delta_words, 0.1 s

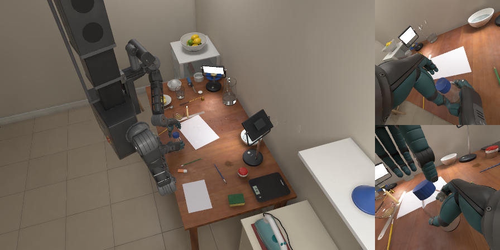R -186 1572 1359, 3 58 81, 100 0 -4, 57, tips 14 11 124, 21 82 125, 5 84 125, -12 85 122. L -184 1458 1354, 2 100 1, -61 2 -79, 80, tips 15 1 125, 21 -94 126, 4 -94 126, -13 -94 122. Base. Camera 2388, -5 72 69, 100 7 0

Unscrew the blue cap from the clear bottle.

R left 1 up 1 tipaway 0 close 15t503537491i499478496m499489498r500493500 L right 0 tipaway 0 close 1t500500500i500500500m500500500 B500500500
